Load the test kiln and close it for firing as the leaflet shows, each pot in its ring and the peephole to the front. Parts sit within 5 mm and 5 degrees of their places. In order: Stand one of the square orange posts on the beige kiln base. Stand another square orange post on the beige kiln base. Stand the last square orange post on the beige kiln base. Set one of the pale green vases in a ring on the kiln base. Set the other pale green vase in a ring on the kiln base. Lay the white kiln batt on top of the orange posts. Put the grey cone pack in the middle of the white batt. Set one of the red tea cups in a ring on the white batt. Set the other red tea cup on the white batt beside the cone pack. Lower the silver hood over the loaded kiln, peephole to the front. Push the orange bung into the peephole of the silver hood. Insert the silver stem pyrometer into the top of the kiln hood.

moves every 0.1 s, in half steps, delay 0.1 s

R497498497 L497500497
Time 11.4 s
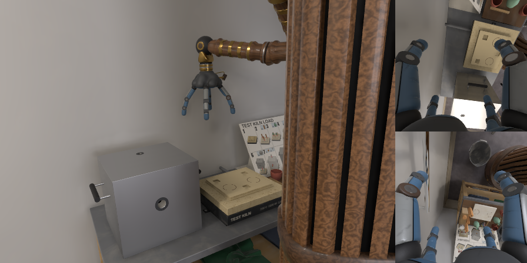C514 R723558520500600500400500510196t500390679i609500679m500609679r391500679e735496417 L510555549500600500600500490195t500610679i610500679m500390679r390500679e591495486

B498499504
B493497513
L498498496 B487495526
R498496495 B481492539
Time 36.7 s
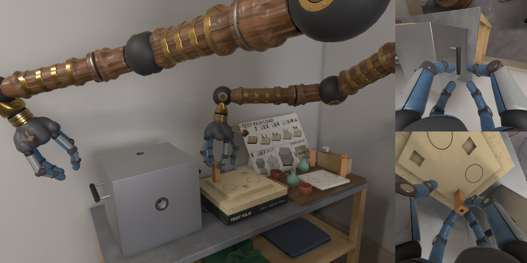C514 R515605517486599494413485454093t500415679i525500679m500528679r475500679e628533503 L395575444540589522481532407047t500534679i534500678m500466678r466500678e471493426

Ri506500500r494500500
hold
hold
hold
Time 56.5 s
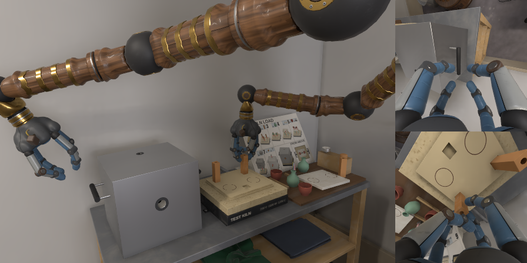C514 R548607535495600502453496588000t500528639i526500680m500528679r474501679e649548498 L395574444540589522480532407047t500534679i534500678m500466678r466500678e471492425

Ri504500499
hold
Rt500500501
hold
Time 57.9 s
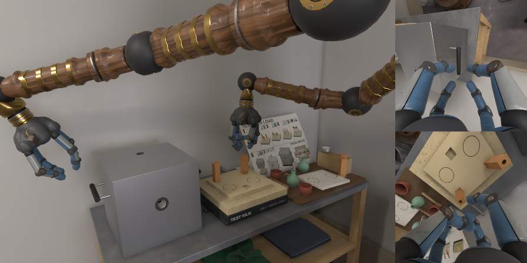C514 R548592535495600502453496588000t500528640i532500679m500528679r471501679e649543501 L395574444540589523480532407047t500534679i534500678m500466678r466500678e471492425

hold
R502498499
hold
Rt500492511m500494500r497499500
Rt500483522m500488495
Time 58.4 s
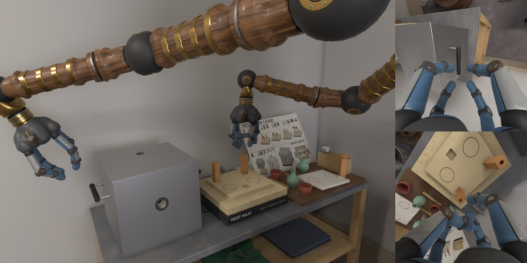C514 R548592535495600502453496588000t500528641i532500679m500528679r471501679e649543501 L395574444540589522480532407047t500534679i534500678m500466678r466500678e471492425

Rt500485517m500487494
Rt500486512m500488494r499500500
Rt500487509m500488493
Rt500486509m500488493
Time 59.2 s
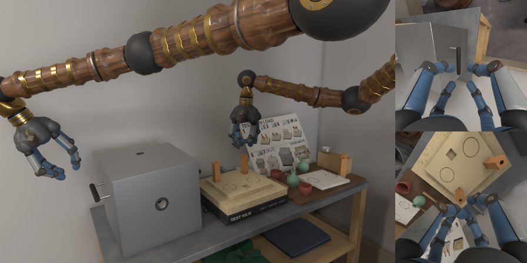C514 R548592535495600502453496588000t500505659i532500679m500515675r468500679e649543501 L395574444540589522480532407047t500534679i534500678m500466678r466500678e471492426

Rt500490505m500488493
Rt500488507m500488493
Rt500489506m500488492
R506498499t500491503m500488492
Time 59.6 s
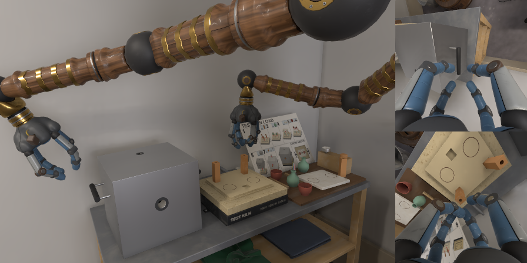C514 R548592535495600502453496588000t500497661i532500679m500510674r468500679e649543501 L395574444540589522480532407047t500534679i534500678m500466678r466500678e471492426

R523500503t500491503m500489492e513498505
R546502505500502500500t500493502m500489492e531504501
R573504511500508500500t500493505m500489492e551514490
R593508513497514499500t500492509m500489491e564518486
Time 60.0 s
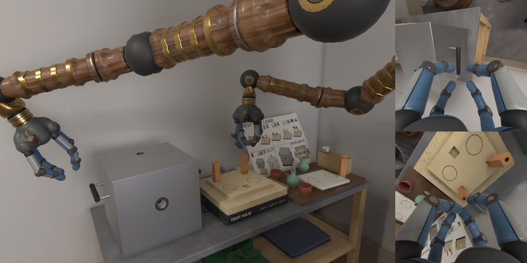C514 R552592535495600502454496589000t500487665i532500679m500503669r468500679e653544501 L395575444540589522480532407047t500534679i534500678m500466678r466500678e471493426

R603510515497518499500m500489491e579502495
R606510516499516498500t500495506m500490491e583498493
R609508517499516498500t500494506m500490491e584490493
R608510515497516497500m500491490e584486493
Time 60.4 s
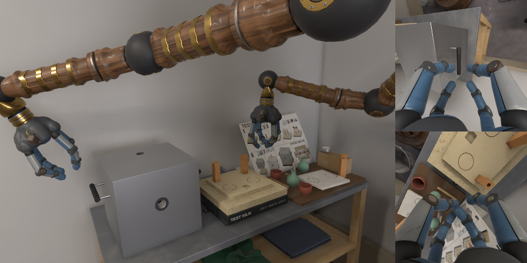C514 R574594539496600503464496593000t500477675i532500679m500491660r468500679e671546498 L395574444540589522480532407047t500534679i534500678m500466678r466500678e471493425

R607510518497514497500m500491490e577492485
R606510516497514499500m500493491e567504474
R606510516499514498500m500495493e566504472
R606510516499514498500m500497495e573480482
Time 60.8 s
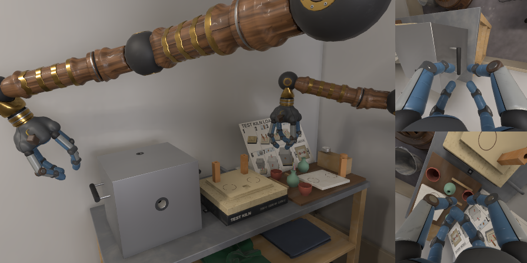C514 R597597543497600502475497597000t500473679i532500679m500480648r468500679e690546493 L395574444540589522481532407047t500534679i534500678m500466678r466500678e471493425

R606510516497514497500m500499496e571476483
R608508515497516497500m500499496e562490472
R605510514499516498500m500499496e554500465
R605508514499514498500m500499496e550500464
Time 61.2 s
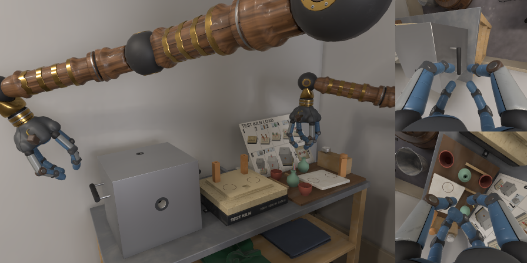C514 R623599547498600501488499599000t500473679i532500679m500477641r468500679e710544484 L396574444540589522480532407047t500534679i534500678m500466678r466500678e471493425

R605508514499514498500m500499496e546498466
R606510516499514498500m500500496e542498468
R606510516499514498500m500500496e539496469
R603510515499516498500m500500496e535496471
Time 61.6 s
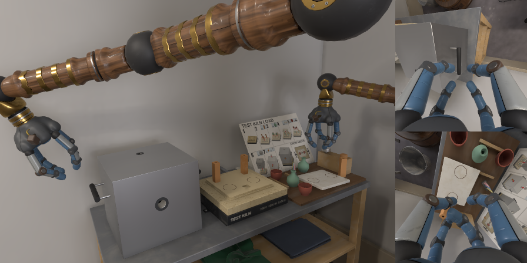C514 R646602551498600501498499600000t500473679i532500679m500476636r468500679e721544475 L396574444540589522480532407047t500534679i534500678m500466678r466500678e471493425

R601514514499516498500e530496473
R593520513499516498500e524498476
R568526509499510498500
R539528504
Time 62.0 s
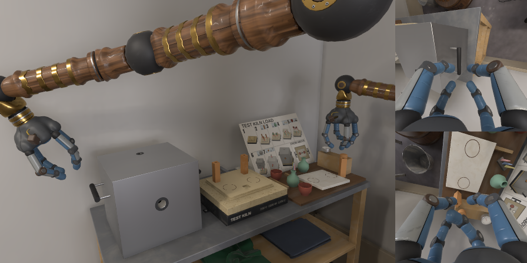C514 R667606554499600500510500599000t500473679i532500679m500476632r468500679e728544468 L396574444540589522480532407047t500534679i534500678m500466678r466500678e470493425

R515518500
hold
hold
hold
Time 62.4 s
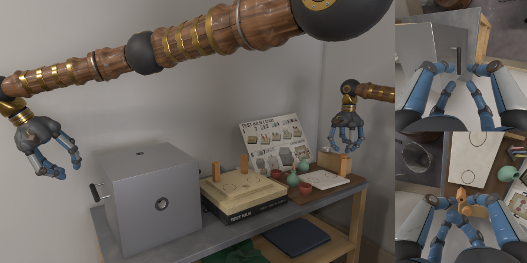C514 R670609555499600500510500599000t500473679i532500679m500476632r468500679e728545467 L396574445540589522480532407047t500534679i534500678m500466678r466500678e471493425

hold
hold
R499498498
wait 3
R499514498
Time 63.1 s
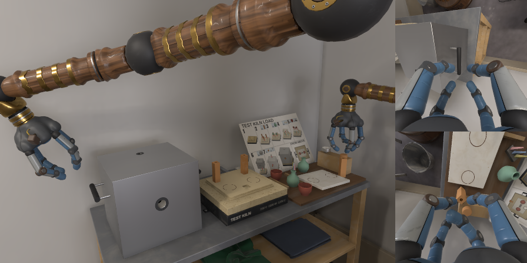C514 R670609555500600500510500599000t500473679i532500679m500476632r468500679e728545467 L396574444540589522480532407047t500534679i534500678m500466678r466500678e471493425

R499530498
R498544496
R499546498
R499540498
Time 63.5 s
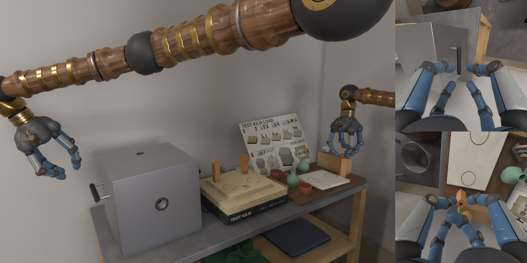C514 R670618555500600500510501599000t500473679i532500679m500476632r468500679e726548466 L396574444540589522480532407047t500534679i534500678m500466678r466500678e471493425

R498528496e493504503
R501520497
R504514498502502499500
R501508497
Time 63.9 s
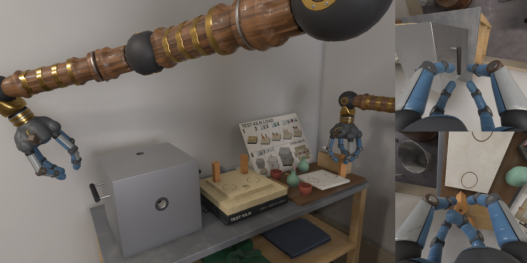C514 R670624555500600500511500599000t500473679i532500679m500476632r468500679e725550465 L396574444540589522480532407047t500534679i534500678m500466678r466500678e471493425

R499502498
hold
hold
Ri494500500r506500500
hold
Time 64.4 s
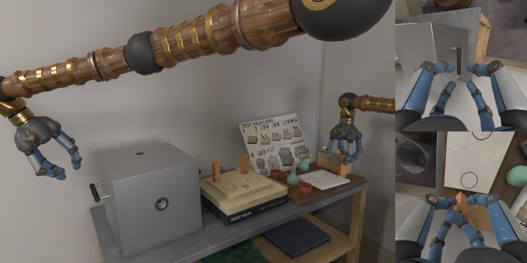C514 R669624555500600500511500599000t500473679i531500679m500476632r469500679e725550465 L396574444540589522480532407047t500534679i534500678m500466678r466500678e471493425

R501498497i494500500r506500500
Ri494500500r506500500
Ri494500500r506500500
Ri493500499r507500499
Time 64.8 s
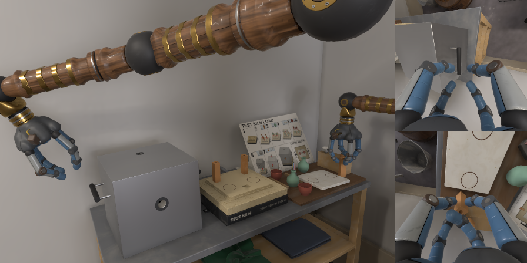C514 R670624555500600500511500599000t500473679i523500679m500476632r476500679e725550465 L396574444540589522480532407047t500534679i534500678m500466678r466500678e471493425

Ri492500497r509500497
Ri491500497r509500497
Ri491499496r510500496
hold
hold
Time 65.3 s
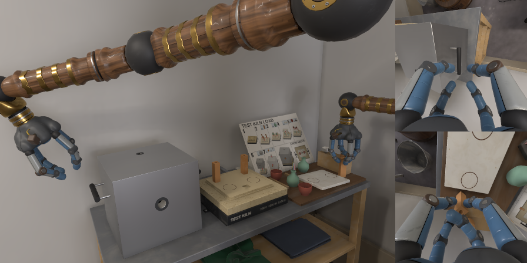C514 R670624555500600500511500599000t500473679i520500679m500476632r480500679e725550465 L396574444540589522480532407047t500534679i534500678m500466678r466500678e471493425

R501482497i491500496
R498462496
R489436494
R476420487500498500500e505476522
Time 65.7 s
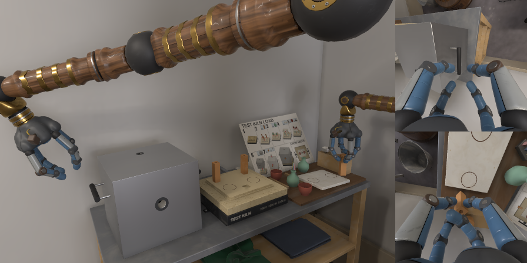C514 R669620554500600500511500599000t500473679i520500679m500476632r480500679e725549465 L396574445540589522480532407047t500534679i534500678m500466678r466500678e471493425

R452424476501494502500e501480522
R427440465502488504500e489494520
R411460459502486505500e480506518
R407478454502486505500e472512517
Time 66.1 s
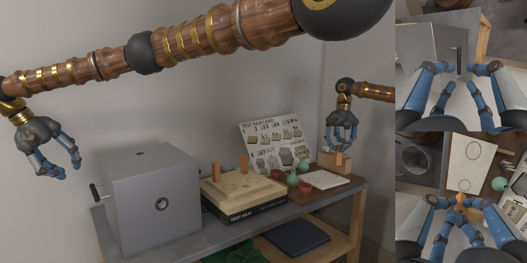C514 R657604549498600502505498600000t500473679i520500679m500476632r480500679e725547469 L396574444540589522480532407047t500534679i534500678m500466678r466500678e471493425

R404488453502484505500e468516517
R404492453502486505500e464518518
R404492453502486505500e461516520
R405492455503486507500e459514521
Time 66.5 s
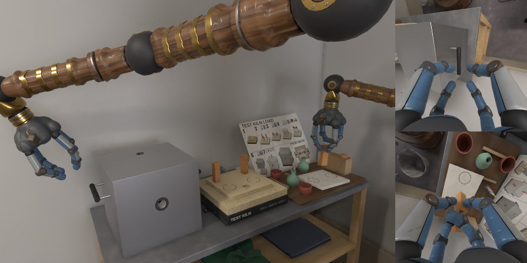C514 R638602540495600504495496600000t500473679i520500679m500476632r480500679e720549471 L396574444540589522480532407047t500534679i534500678m500466678r466500678e471493425

R404492453503486507500e458514523
R404492453502486505500
R405492455502486505500
R405492455503486507500
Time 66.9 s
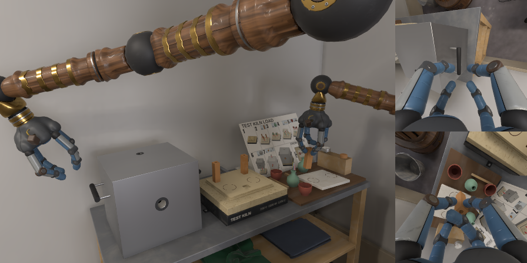C514 R614600529490599505484493598000t500473679i520500679m500476632r480500679e709554476 L396574444540589522480532407047t500534679i534500678m500466678r466500678e471493425

R404492453503486507500e446508527
R404492453503486507500e444504532
R405492455505486506500e439506530
R407492454503486507500e435506527
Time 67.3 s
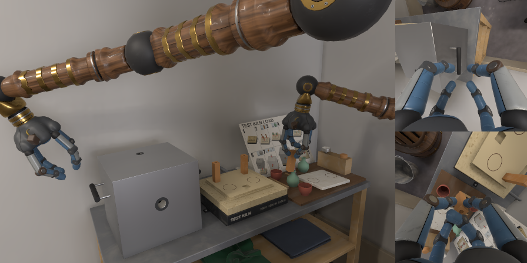C514 R595599521486599506475490596000t500473679i520500679m500476632r480500679e700555480 L395574444540589522480532407047t500534679i534500678m500466678r466500678e471493425

R407490454503486507500e433504526
R407492454503486507500e430504525
R405492455503486507500e427502524
R405494455505486506500e427498522
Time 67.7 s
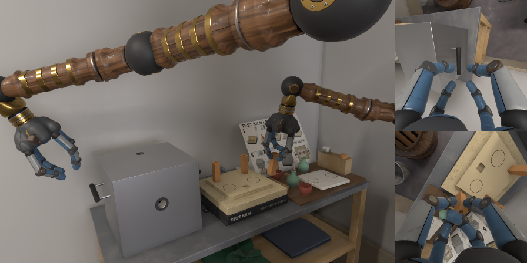C514 R571597510481598507464486592000t500473679i520500679m500476632r480500679e682556487 L395574444540589522480532407047t500534679i534500678m500466678r466500678e471493425

R410500455505486506500e429498519
R417508458503486507500e438502513
R443520471502490505500
R471528485
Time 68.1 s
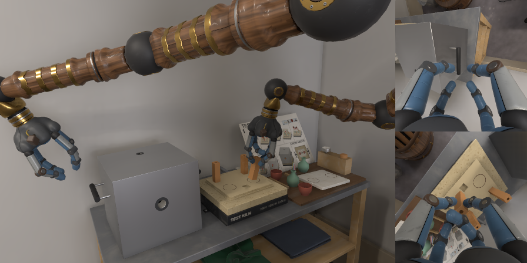C514 R551599500477597507456483588000t500473679i520500679m500476632r480500679e668556490 L395575444540589523480532407047t500534679i534500678m500466678r466500678e471493425

R494518496
R502504499
hold
hold
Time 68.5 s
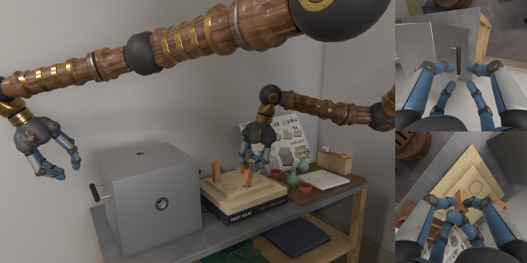C514 R549602499476597508455482587000t500473679i520500679m500476632r480500679e667557489 L395574444540589522480532407047t500534679i534500678m500466678r466500678e471493426

hold
hold
R504498500
hold
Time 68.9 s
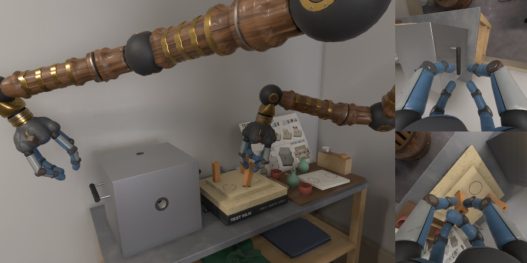C514 R548602499476597508455482587000t500473679i520500679m500476632r480500679e667558489 L395574444540589522481532407047t500534679i534500678m500466678r466500678e471493425

hold
R504500500
hold
R504498498
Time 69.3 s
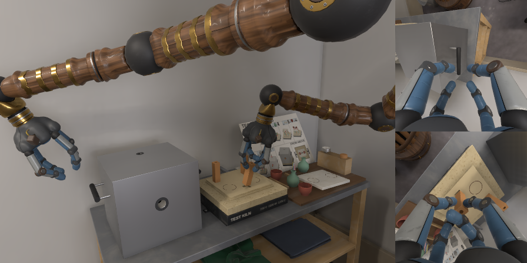C514 R549602500476597508455482587000t500473679i520500679m500476632r480500679e668558489 L395574444540589522480532407047t500534679i534500678m500466678r466500678e471493425

R504500498501502502500
R504506498504504505500
R504508498505504506500
R504508498
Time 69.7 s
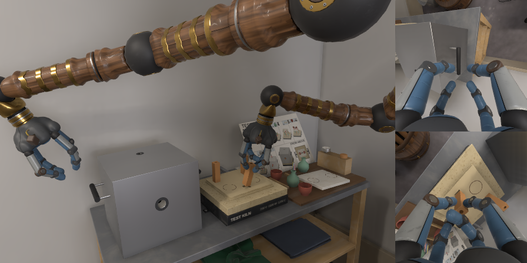C514 R549603500474596509457480588000t500473679i520500679m500476632r480500679e669559488 L395574444540589522480532407047t500534679i534500678m500466678r466500678e471493425

R504506500
R508502499
R512500497
R514500496
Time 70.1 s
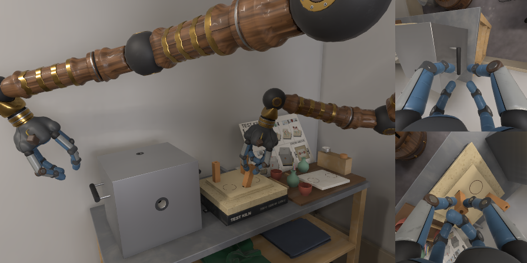C514 R550605499473596511458478588000t500473679i520500679m500476632r480500679e671560486 L395574444540589522480532407047t500534679i534500678m500466678r466500678e471493425

hold
R502498499499500494500
R495500502497500488500
R488500503496500486500
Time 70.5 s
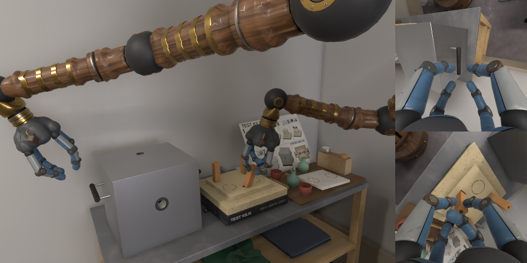C514 R550605499476596510457480588000t500473679i520500679m500476632r480499680e668559487 L395574444540589523480532407047t500534679i534500678m500466678r466500678e471493425

R490502502497500488500
R492500501497500488500
R492500501498500490500
R491498504496500491500
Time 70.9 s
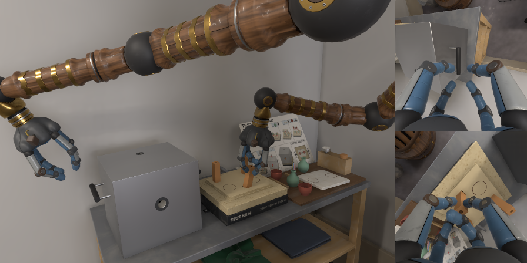C514 R548606500484598507456486588000t500473679i520500679m500476632r480499680e662557490 L395575444540589522480532407047t500534679i534500678m500466678r466500678e471493425

R493500503496500491500
R490500502498500490500
R490502502498500490500
R490500502498500490500
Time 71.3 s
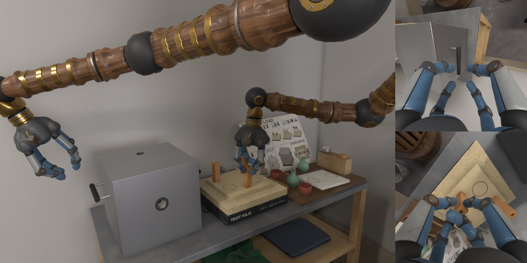C514 R546606501492600505455492589000t500473679i520500679m500476632r480499680e655554493 L395574444540589522480532407047t500534679i534500678m500466678r466500678e471493426

R494500501499500492500
R500502500
hold
hold
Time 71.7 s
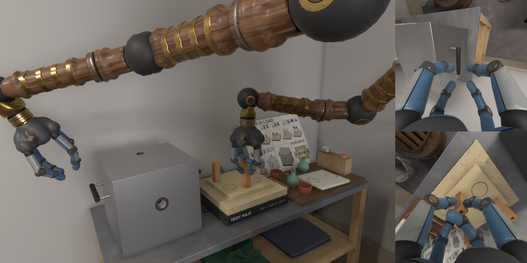C514 R544607501497600504454496589000t500473679i520500679m500476632r480500679e650551495 L395575444540589522480532407047t500534679i534500678m500466678r466500678e471493426

hold
R502502499
Ri496500498r504500498
Ri506500500r494500500
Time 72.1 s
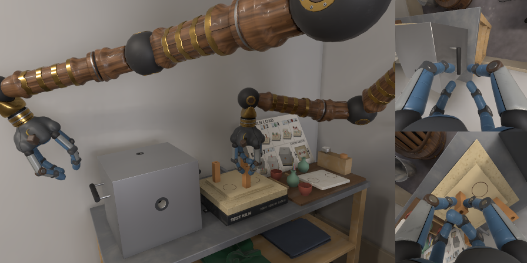C514 R544607501497600504454495589000t500473679i520500679m500476632r480500679e650552495 L395574444540589522480532407047t500534679i534500678m500466678r466500678e471493426

hold
Ri506500500r494500500
Ri506500500r494500500
Ri506500500r494500500
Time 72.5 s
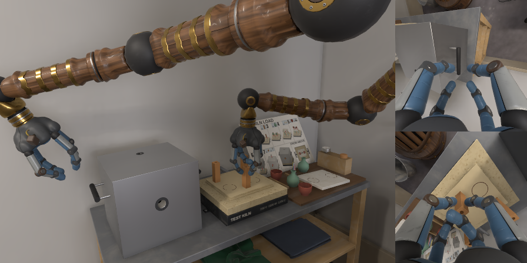C514 R544607501497600504454495589000t500473679i526500679m500476632r474500679e650552495 L395574444540589522480532407047t500534679i534500678m500466678r466500678e471493426

Ri505500500r494500500
hold
hold
hold
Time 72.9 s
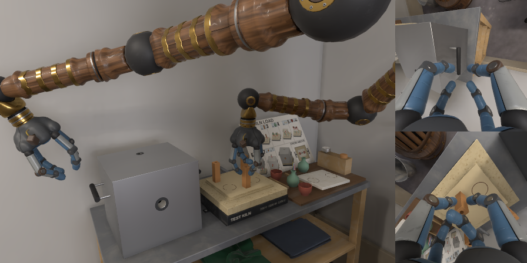C514 R544607501497600504454495589000t500473679i531500679m500476632r468500679e650552495 L395574444540589522480532407047t500534679i534500678m500466678r466500678e471493426

R504482498i501500500e496486511
R504466498
R503448501
R504440498e491462528
